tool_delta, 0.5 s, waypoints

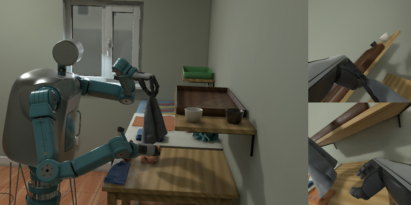R -10 561 1600, 5 47 88, 100 -3 -4, 38, tips 15 20 124, 21 73 125, 4 74 125. L 10 332 1768, 46 87 -20, -80 50 34, 0, tips 15 -35 126, 22 -48 125, 5 -46 124. Base. Camera 710, 1 21 98, 100 -4 0

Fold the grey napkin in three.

R500500500500500500501t500501500i500499500m500499500 L500500500t503473490i497515493m500505497
